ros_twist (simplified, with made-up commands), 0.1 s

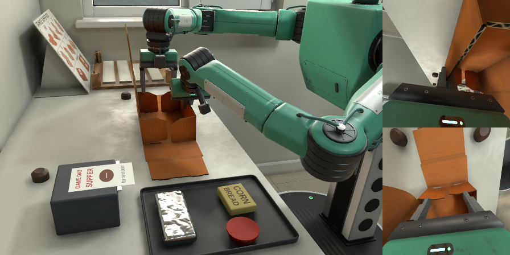R 660 -100 88, 2 0 -100, -100 2 -2, 84. L 587 -19 57, -2 -65 -76, 100 -2 -1, 3. Base. Camera 795 872 421, -22 -87 -43, -97 23 2

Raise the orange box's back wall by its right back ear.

right_twist: {linear: {x: 0.000, y: 0.001, z: 0.000}, angular: {x: -0.04, y: -0.01, z: 0.04}}
right_gripper: {position: 0.072}
left_twist: {linear: {x: -0.004, y: -0.002, z: 0.001}, angular: {x: 0.00, y: 0.00, z: 0.00}}
left_gripper: {position: 0.014}
cmd_vel: {linear: {x: 0.000, y: 0.000}, angular: {z: 0.00}}
